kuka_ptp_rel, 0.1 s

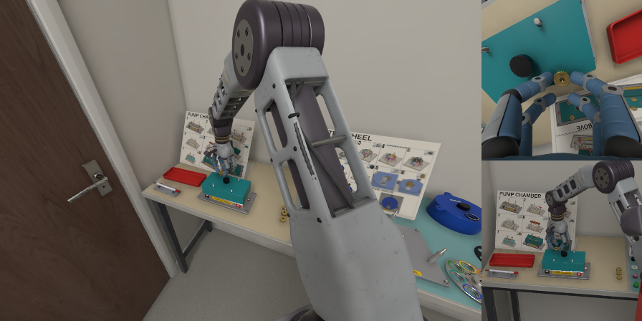R joints -4 36 91 0 53 -25, 886 46 100, 0 0 -100, 87 49 0, 23, tips 19 -19 147, 18 20 147, -18 17 147, -18 -17 147. Torso joints 410. Base. Head -18 33. Camera 297 162 541, 80 -26 -54, -31 -95 0

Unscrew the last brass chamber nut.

GRIP(6.5)
SET_thumb({thumb_x 0.0, thumb_y 6.7, thumb_z -2.9})
SET_index({index_x 0.0, index_y -9.1, index_z -3.8})
SET_middle({middle_x 0.0, middle_y -9.4, middle_z -4.0})
SET_ring({ring_x 0.0, ring_y 9.0, ring_z -4.1})
